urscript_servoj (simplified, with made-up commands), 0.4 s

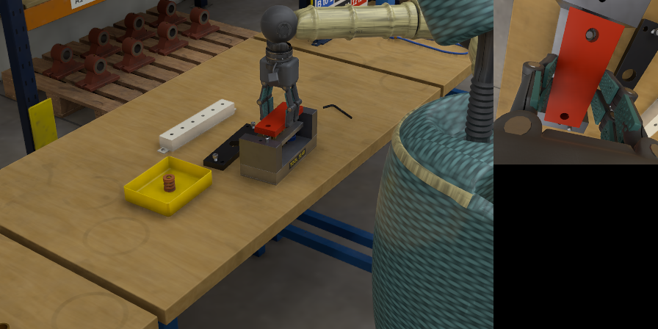R joints 99 46 91 108 98 94 -47, 708 -165 131, 0 0 -100, 94 33 0, 56. Torso joints 563. Base. Camera -605 1040 1051, 66 -55 -51, -65 -76 -3
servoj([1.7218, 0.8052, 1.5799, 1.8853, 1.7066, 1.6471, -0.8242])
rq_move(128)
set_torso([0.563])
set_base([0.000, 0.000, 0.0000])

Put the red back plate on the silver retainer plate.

servoj([1.7197, 0.8080, 1.5776, 1.8891, 1.7037, 1.6435, -0.8237])
rq_move(150)
set_base([0.000, 0.000, 0.0003])
